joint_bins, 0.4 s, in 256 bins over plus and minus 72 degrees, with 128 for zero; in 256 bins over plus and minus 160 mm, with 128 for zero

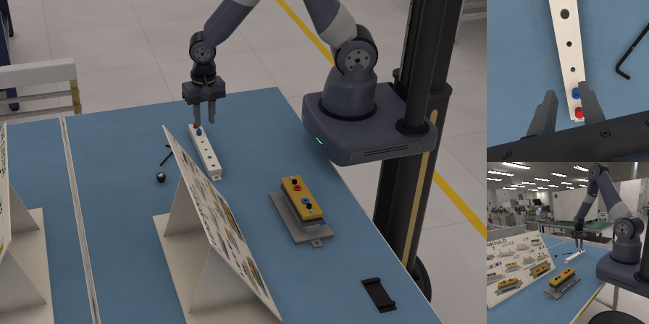R joints 15 41 101 1 38 67, 446 -101 885, 0 1 -100, 99 14 0, 30. Torso joints 543. Base. Camera 830 1493 1910, -24 -78 -58, -96 29 1

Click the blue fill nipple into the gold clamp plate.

133 133 122 128 129 124 70 128 128 128 128
